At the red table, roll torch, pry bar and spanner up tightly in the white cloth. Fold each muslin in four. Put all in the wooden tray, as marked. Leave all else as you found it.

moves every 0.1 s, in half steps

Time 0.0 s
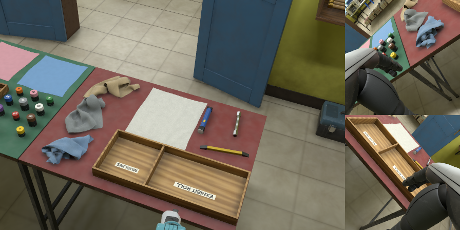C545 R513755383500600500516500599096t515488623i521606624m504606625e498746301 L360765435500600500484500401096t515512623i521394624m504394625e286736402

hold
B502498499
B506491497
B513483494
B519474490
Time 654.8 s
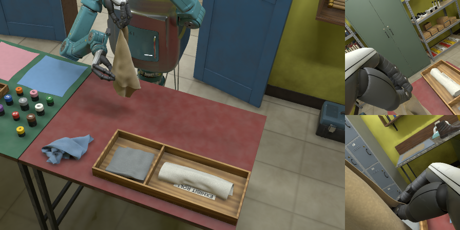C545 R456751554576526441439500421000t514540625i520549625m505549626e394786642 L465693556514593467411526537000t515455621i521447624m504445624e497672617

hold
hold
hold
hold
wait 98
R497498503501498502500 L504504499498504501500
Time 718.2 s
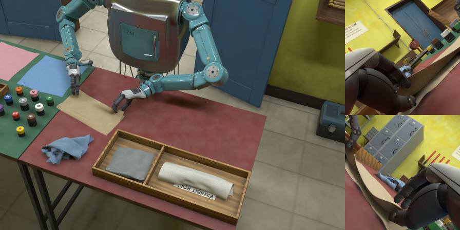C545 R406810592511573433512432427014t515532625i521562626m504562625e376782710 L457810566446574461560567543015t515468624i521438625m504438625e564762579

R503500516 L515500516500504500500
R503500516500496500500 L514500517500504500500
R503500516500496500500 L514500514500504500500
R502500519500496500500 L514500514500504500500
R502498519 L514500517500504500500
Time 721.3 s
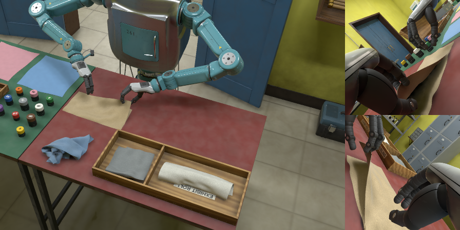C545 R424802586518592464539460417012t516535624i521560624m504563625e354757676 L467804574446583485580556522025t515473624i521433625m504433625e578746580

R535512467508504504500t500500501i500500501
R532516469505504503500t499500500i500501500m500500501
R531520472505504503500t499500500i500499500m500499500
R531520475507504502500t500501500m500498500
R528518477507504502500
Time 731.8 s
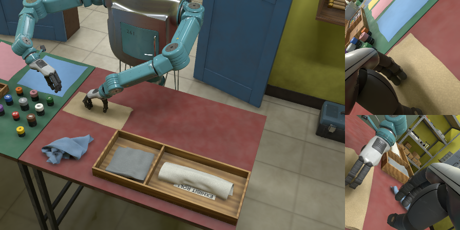C545 R390785569526594479572466440025t515527624i521567625m504567625e353743662 L433813570500600500593500464055t515489624i521418625m504418625e518734569

Lt500491500i500505500
Lm500502500
Lt500490499i500506500m500504500
L502506499t500494499
Lt500493499i500506500m500504500
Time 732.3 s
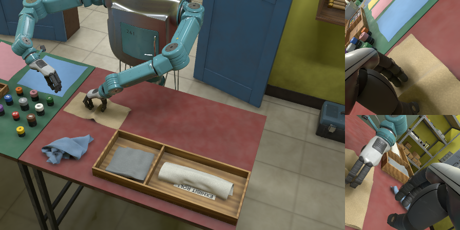C545 R390785569526594479572466440025t515527624i521567625m504567625e353743662 L433813570500600500593500464040t515478624i521424625m504423625e518734569

Lt500497500m500503500
Lm500503500
hold
L503508500t500499500i500503500m500502500
Li500502500
Lt500496500i500504500m500503500
Lt501494499i500505499m500503500
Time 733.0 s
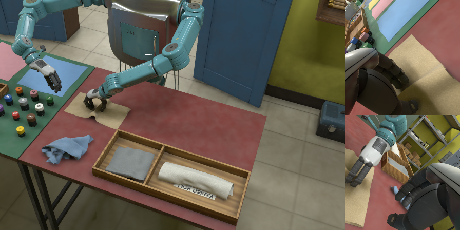C545 R390785569526594479572466440025t515527624i521567625m504567625e353743662 L433813570500600500593500464032t515475624i521428625m504428625e518734569

L503506500t501489498i500509499m500504500
Lt501488497i500510498m500505499
L502506499t501488497i500509498m500505499
L502506499m500504499
Li500504499m500503500
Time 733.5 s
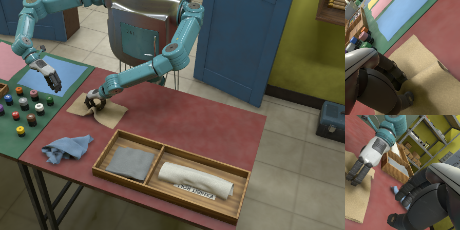C545 R390785569526594479572466440025t515527624i521567625m504567625e353743662 L433813570500600500593500464010t517461621i521439623m504435623e518734569

Lt500498500i500503500
L501506502t499500501i500501501
Lt499502501i500499501m500501501
Lt499503501i500498501
L502508499t499504502i500497501
Lt499504502m500500501
Lt499505501i500496501m500499501
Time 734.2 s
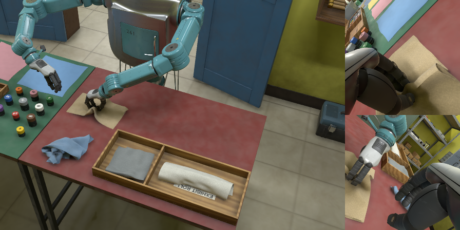C545 R390785570526594479572466440025t515527624i521567625m504567625e353743662 L433813570500600500593500464011t516464623i521440624m504436624e518734569

L503508500t499505501i500496501m500498501
Lt500500501i500499501m500499501
L503506500t501494499i500502500m500501500
Lt501490498i500505499m500503500
Lt501488496i500507498m500504499
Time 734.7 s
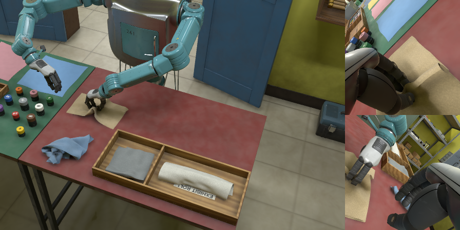C545 R390785569526594479572466440025t515527624i521567625m504567625e353743662 L433813570500600500593500464008t516462623i521440624m504437624e518734569

hold
Lt501490496i499507498m500504499
L500508500t501490497
Li499507498
Li500507498m500504499
Lt501490497i500508498
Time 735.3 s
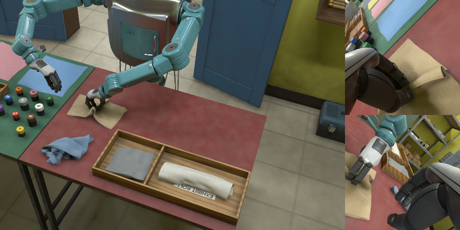C545 R390785570526594479572466440025t515527624i521567625m504567625e353743662 L433813570500600500593500464002t515458622i521442624m504440624e518734569

L502506499t501490496m500504499
Li499508497
Lt501489496m501504499
hold
Li500508497
Lm500504499
Li500509497
L503508500
hold
hold
Lm500505499
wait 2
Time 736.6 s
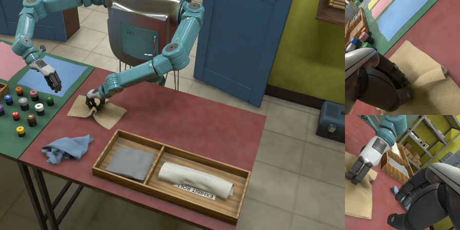C545 R390785570526594479572466440025t515527624i521567625m504567625e353743662 L433813570500600500593500464000t515457622i521443624m504441625e518734569

L502496499t502488496
L502492499i499509497m500504498
L500484500m500505498
L501476502t501488495i499510497
L500470500
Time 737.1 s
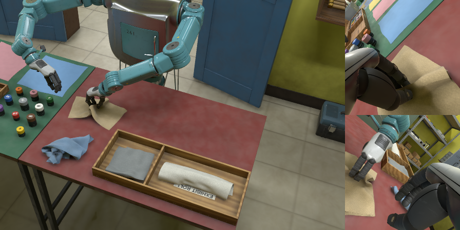C545 R390785569526594479572466440025t515527624i521567625m504567625e353743662 L434809570500600500593499464000t515457623i520443625m504442625e519732569

L500470500i500511496
L500468500t502487495m500505498
L500468500
L500468500
L502468499m501505498e503476500
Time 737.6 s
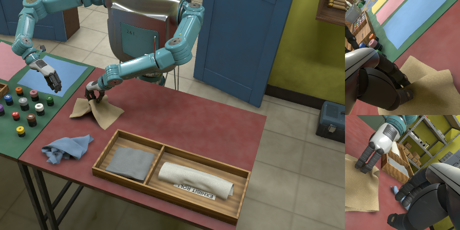C545 R390785569526594479572466440025t515527624i521567625m504567625e353743662 L434801570500600500593499464000t516457623i521443625m504442625e520727568

L502464499e506472501
L502460499500498500500e508472501
L502458499e508474501
L503458497500498500500e510470502
L502456499500496500500
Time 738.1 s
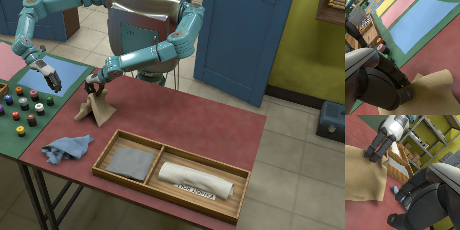C545 R390785569526594479572466440025t515527624i521567625m504567625e353743662 L434790569500600500594500465000t516457623i521443625m504442625e522719569

L502456499
L503456497502496499500
L503458497
L505458496500496500500
L509460495500496500500
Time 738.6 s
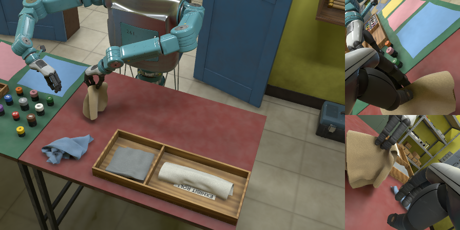C545 R390785569526594479572466440025t515527624i521567625m504567625e353743662 L435778569501600500595499469000t516457623i521443625m504442625e525713569

L517464489500488500500
L525468483501476502500e532458508
L532472479500470500500e536452510
L538474477500468500500e537452514
L538476477500468500500e532450518
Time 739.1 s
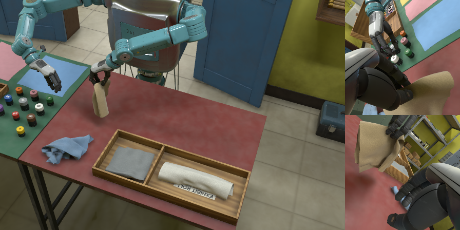C545 R390785569526594479572466440025t515527624i521567625m504567625e353743662 L443770564500600500600500492000t516457623i521443625m504442625e533702572

L535478477500470500500e531454519
L531480481500474500500
L524484486500480500500
L514492492
hold
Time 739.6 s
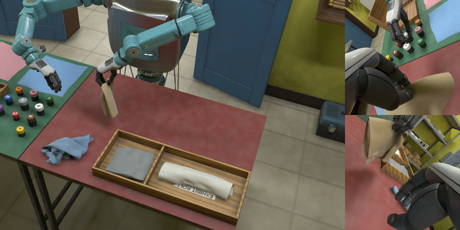C545 R390785569526594479572466440025t515527624i521567625m504567625e353743662 L449767560500600500600500509000t516457623i521443625m504442625e539694576

hold
hold
hold
hold
hold
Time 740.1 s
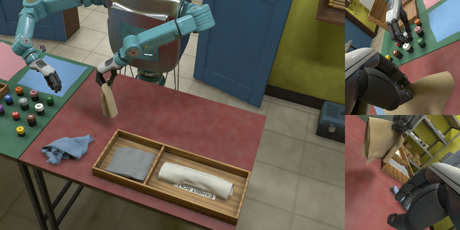C545 R390785569526594479572466440025t515527624i521567625m504567625e353743662 L449767560500600500600500509000t516457623i521443625m504442625e539694575

hold
hold
hold
hold
hold
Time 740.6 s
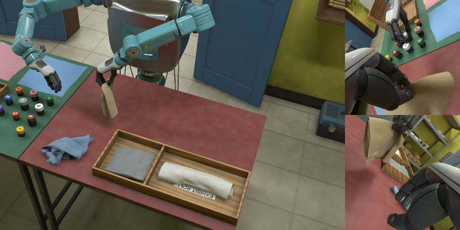C545 R390785569526594479572466440025t515527624i521567625m504567625e353743662 L449767560500600500600500508000t516457623i521443625m504442625e539694575

hold
hold
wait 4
R503500497500502500500 L508498494503494500500
R507500497 L518498488506490501500
R509500495497504500500 L527498483510484502500
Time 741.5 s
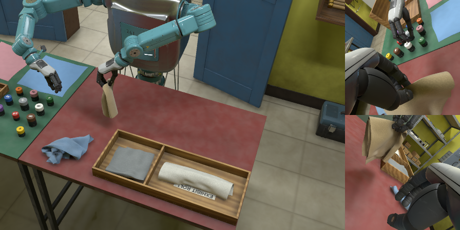C545 R390785569526594478572466439025t515527624i521567625m504567625e353743662 L451766559500600502599500512000t516457623i521443625m504442625e541694575

R509500495497506500500 L531498481511480504500
R509500495499508498500 L532496479511478504500
R511500494499506498500 L535496480514476504500e541510500
R512500496499506498500 L536496478514476504500e543516499
R513500494499506498500 L536498478513478503500e541516500
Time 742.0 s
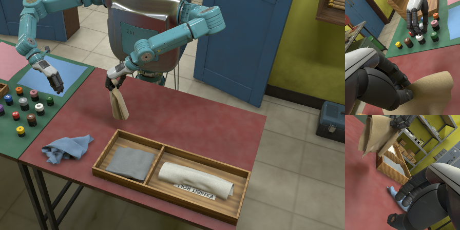C545 R393785568526593475568464436025t515527624i521567625m504567625e353743663 L460766554494599513595501532000t516457623i521443625m504442625e550696576

R511500494499508498500 L535496480511478504500e540516501
R511500494499506498500 L535496480511478504500
R511500494497506500500 L536498478514478504500
R512500493497506500500 L535498477514478504500e539518504
R515500493499506498500 L535498480512476506500e537520504
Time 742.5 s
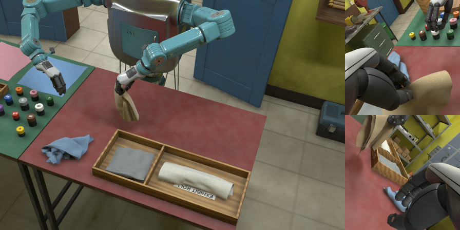C545 R396785566525593472563463432025t515527624i521567625m504567625e353743663 L469765549487597522586500551000t516457623i521443625m504442625e561700576

R517500492499506498500 L536500481509476505500e542520507
R518502491499508498500 L536502481509478508500e543522509
R520502489497508500500 L536502481508478509500e543520512
R520504489497506500500 L536504481508478509500e541520513
R518500488499506498500 L535504482509476508500e537524511
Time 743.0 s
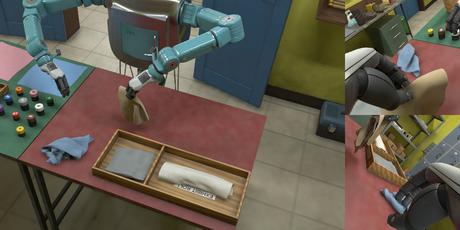C545 R401785563524592469559461429025t515527624i521567625m504567625e353742661 L478765544474593526574501568000t516457623i521443625m504442625e572706579

R518500488499506498500 L535502482509476508500
R520502489497506497500 L536502484509478508500
R518502491496506498500 L535502482508478509500e535524515
R518500491497506500500 L533504484508478509500
R515500490499504498500 L528504487508482507500
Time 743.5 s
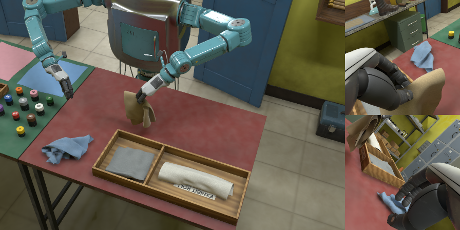C545 R406786560524591466554459427025t515527624i521567625m504567625e354741659 L486766539461588526558501582000t516457623i521443625m504442625e581712583

R512500493499504498500 L522500490505486503500
R506502498 L512500493503492503500
hold
hold
R500500500
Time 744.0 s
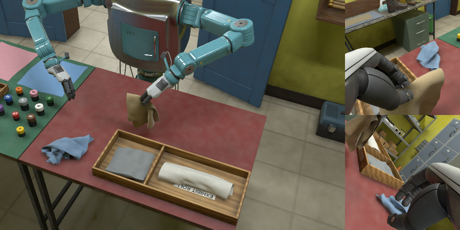C545 R407786559524591465552458426025t515527624i521567625m504567625e354741657 L489766538457587526552500585000t516457623i521443625m504442625e583713584

hold
hold
hold
hold
hold
hold
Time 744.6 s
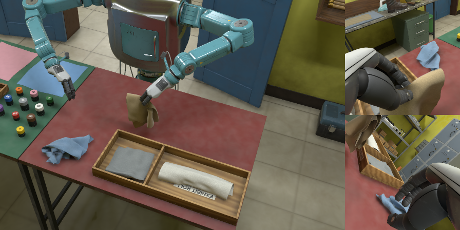C545 R408786559524591465552458426025t515527624i521567625m504567625e354741657 L489766538457587526552500585000t516457623i521443625m504442625e583713584

hold
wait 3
L507498492500494500500
L513496484500488500500e505502503
L518492478500480500500e509506505
L520492474500474500500e511506507
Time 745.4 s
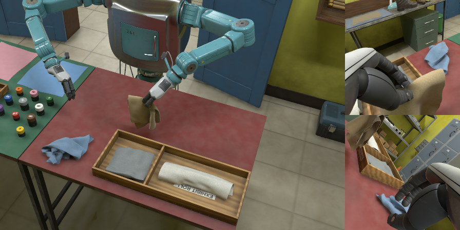C545 R408786559524591465552458426025t515527624i521567625m504567625e354741657 L492764534455587521543500590000t516457623i521443625m504442625e584713585

L522492470500472500500e507502505
L523492468500470500500e505504503
L523490468500470500500e505504503
L522490470500470500500e503496503
L523490468499472498500e498492501
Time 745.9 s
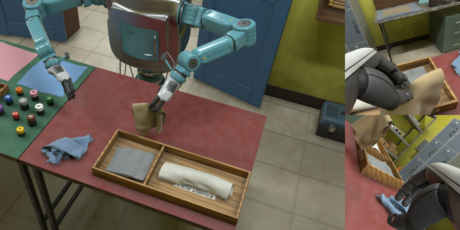C545 R407786559524591465552458426025t515527624i521567625m504567625e354741657 L498762525451587509517500599000t516457623i521443625m504442625e586714586

L522490470499472498500
L523492468500470500500
L523490468500470500500
L522490470500472500500
L520492468500472500500
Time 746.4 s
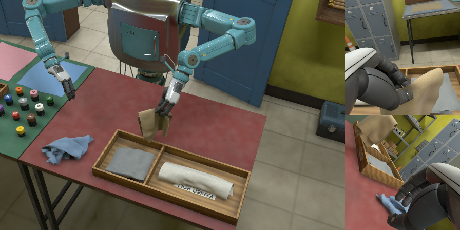C545 R408786559524591465552458426025t515527624i521567625m504567625e354741657 L504760516450587496491500600000t516457623i521443625m504442625e585712586

L520496468499470498500
L520498468499470498500
L519498466500472500500
L519500466500472500500
L519502466500470500500
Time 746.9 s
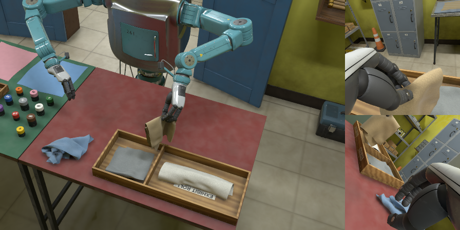C545 R408786559524591465552458426025t515527624i521567625m504567625e354741657 L509759507453587483465500594000t516457623i521443625m504442625e582711584

L516502466500470500500e476490486
L516502466499472498500e473488486
L516500466499472498500e473490486
L519502466500470500500
L519502466500470500500
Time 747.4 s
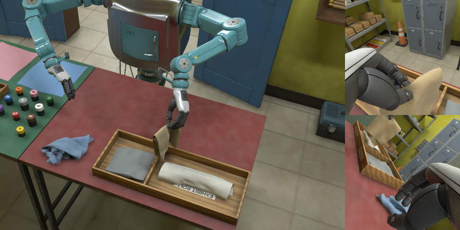C545 R407786559524591465552458426025t515527624i521567625m504567625e354741657 L514760498459587471441499581000t516457623i521443625m504442625e575709580

L516502466499470498500
L516500466499472498500
L516502466500472500500
L516502466500470500500
L515502467500470500500
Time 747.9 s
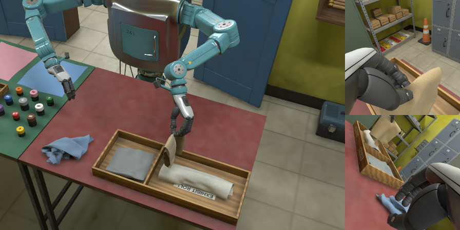C545 R408786559524591465552458426025t515527624i521567625m504567625e354741657 L519760488469587461422500562000t516457623i521443625m504442625e566709575

L516500469497472500500e462498485
L514500473499478498500e466500489
R500500500 L511500478500484500500e471502490
L506502488500490500500
hold
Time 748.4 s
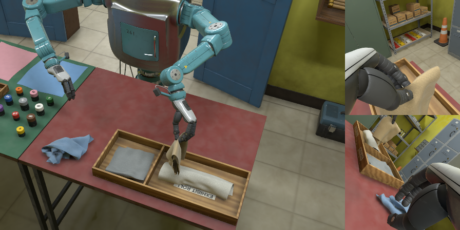C545 R407786559524591465552458426025t515527624i521567625m504567625e354741657 L522760482475587457413500549000t516457623i521443625m504442625e558710572

hold
L500500500
hold
hold
hold
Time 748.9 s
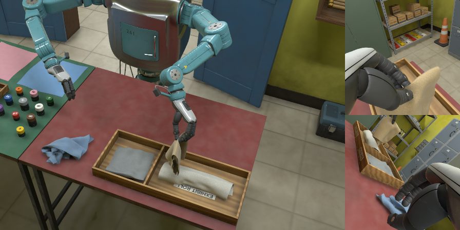C545 R407786559524591465552458426025t515527624i521567625m504567625e354741657 L522760482476587457413500549000t516457623i521443625m504442625e558710572

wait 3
L494508502
L487516503
L481522505
L478524505
L477528506
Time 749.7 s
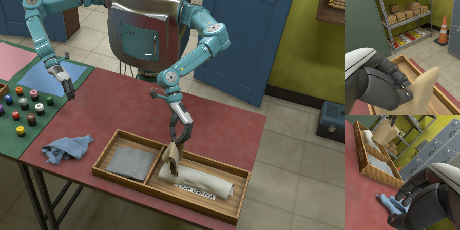C545 R407786559524591465552458426025t515527624i521567625m504567625e354741657 L519764483476587457413500549000t516457623i521443625m504442625e556711571

L475530507
L475530507
L473530509
L471530508499502498500
L469528510496502495500
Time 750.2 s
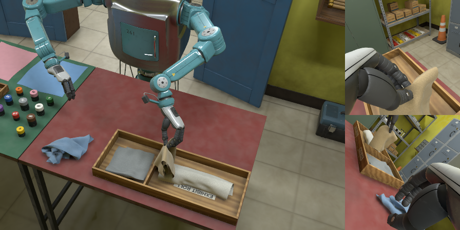C545 R407786559524591465552458426025t515527624i521567625m504567625e354741657 L512772485476587456413501550000t516457623i521443625m504442625e552715569

L468528511496500495500
L466526512498500494500
L466528512498500494500
L465528510496500495500
L465526510496500495500
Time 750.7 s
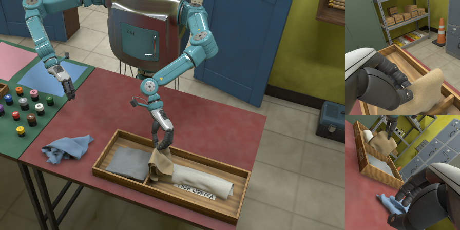C545 R407786559524591465552458426025t515527624i521567625m504567625e354741657 L503780488480586454414506550000t516457623i521443625m504442625e544719567

L466526512497500493500
L466526512497500493500
L464526513495500491500e466528496
L464524513494500492500e466532496
L464524513494500492500e466530499
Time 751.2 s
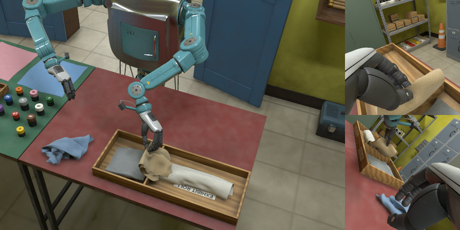C545 R407786559524591465552458426025t515527624i521567625m504567625e354741657 L494787491486586450414515550000t516457623i521443625m504442625e535725567

L464522513495500491500
L463524515495500491500
L464524513
L466524512497500497500
L468520511497500497500
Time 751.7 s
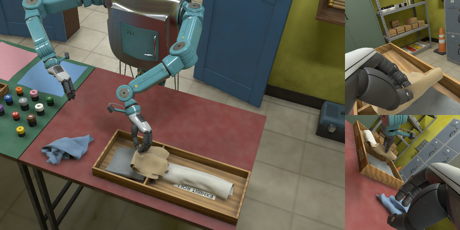C545 R407786559524591465552458426025t515527624i521567625m504567625e354741657 L485793495491585447415521549000t516457623i521443625m504442625e525731567

L469522512
L469520512499500498500e472530507
L469520512499500498500e476536509
L470520511e475536510
L470518511e475528510
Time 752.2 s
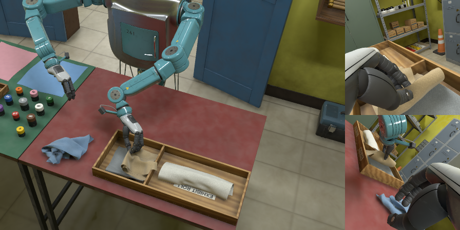C545 R407786559524591465552458426025t515527624i521567625m504567625e354741657 L477798498493584447416523548000t516457623i521443625m504442625e517739570

L472516510
L473516509501500502500
L473514509
L476514509503500503500
L481510508
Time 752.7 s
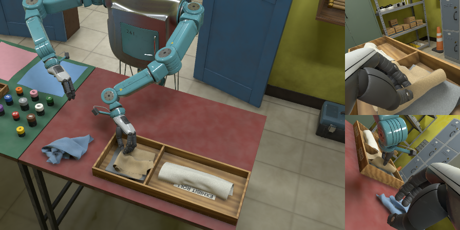C545 R407786559524591465552458426025t515527624i521567625m504567625e354741657 L470802500492585447415522549000t516457623i521443625m504442625e511743573

L485508507500500503500
hold
L497502500
hold
hold
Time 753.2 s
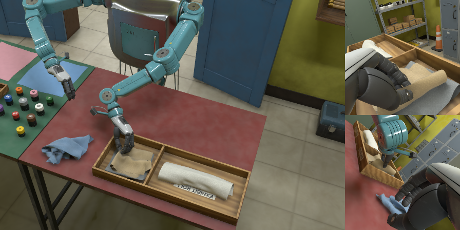C545 R407786559524591465552458426025t515527624i521567625m504567625e354741657 L468803501491584447415521549000t516457623i521443625m504442625e509744573

hold
L500502500503500503500
L497504500505500503500
L497508500508500507500
L497510500509500511500
L499512498509500511500
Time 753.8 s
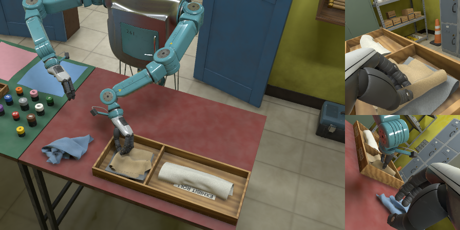C545 R407786559524591465552458426025t515527624i521567625m504567625e354741657 L467805501486586452414514549000t516457623i521443625m504442625e510744573

L496512498510500510500
L496510501509498508500
L497506500505500506500m500505498
L500504500503500503500
L500502500
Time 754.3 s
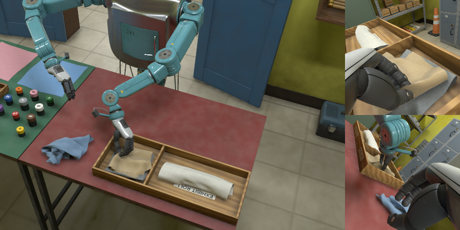C545 R407786559524591465552458426025t515527624i521567625m504567625e354741657 L466807501481588457413506550000t516457623i521443625m504442625e511745573

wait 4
Lt501489496i499509497m500504498
Lt501491496i499508497
Lt501492497i499507498m500503499
Lt500498499i500503499m500501500
L500498500t500507501i500497500m500497500
Lt500510501i500495500m500496500
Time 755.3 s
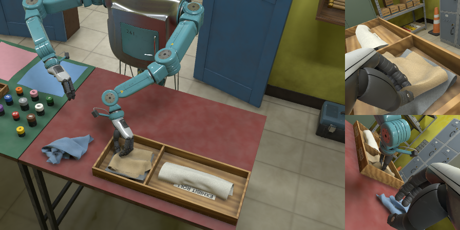C545 R407786559524591465552458426025t515527624i521567625m504567625e354741657 L466807501481588457413505549004t516461623i521443625m504441625e510745573

L498494501t499511501i500493500m500495500
L497492503i500495501m500496501
L497488503499500498500t500505500i500496500m500496500
L495486504i500498500m500498500
L494482505499500496500t500502500i500498500m500497500
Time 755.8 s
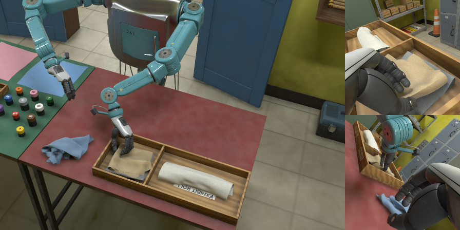C545 R407786559524591465552458426025t515527624i521567625m504567625e354741657 L465804502482588456413507549020t515471624i521436625m504436625e511744573

L493480508499502496500
L492476509497506497500t500502500i500498500e508478494
L495472509496514495500
L494468512496520495500t500502500i500498500m500499500
L493468513496520495500
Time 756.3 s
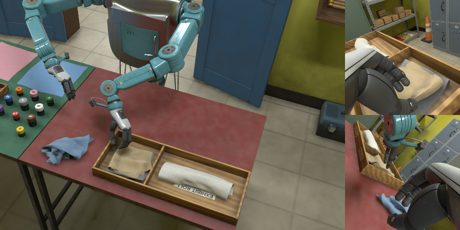C545 R407786559524591465552458426025t515527624i521567625m504567625e354741657 L463797505481588456420512558025t515473624i521433625m504433625e514738571

L493470516498522494500
L491472518499526493500
L492476519499530493500
L491478520499532493500
L491480520501532492500e528472493
